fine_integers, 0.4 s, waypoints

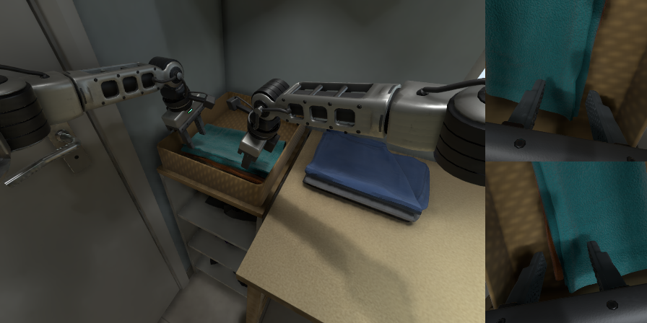R 565 89 87, 28 22 -93, 94 -27 22, 50. L 617 263 85, 19 -12 -97, -94 27 -22, 50. Base. Head 12 42. Camera 122 17 471, 73 15 -67, 21 -98 0
56499,8934,8667,-24376,-18929,-5725,5039,61704,26310,8469,-18174,24390,-3317,4976,0,0,0,2091,7322

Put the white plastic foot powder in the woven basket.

56873,7057,14851,-24689,-19473,-6820,5039,62092,24356,14631,-17703,23829,-4512,4976,-33,-1,2,2070,7337
